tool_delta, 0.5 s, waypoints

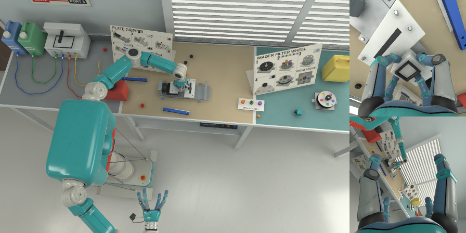R -186 1373 103, 0 7 100, 93 -36 3, 126, tips 0 -73 123, 72 0 123, 0 72 123, -72 0 123. L -59 1726 813, 0 100 0, -10 0 -100, 49, tips 0 31 122, 25 0 122, 0 -32 122, -26 0 122. Base. Camera 1814, -6 94 33, 100 6 0

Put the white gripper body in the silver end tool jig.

R500500500500500500500 L500500507500500500485t500473487i465500479m499537479r536500478 B500500500
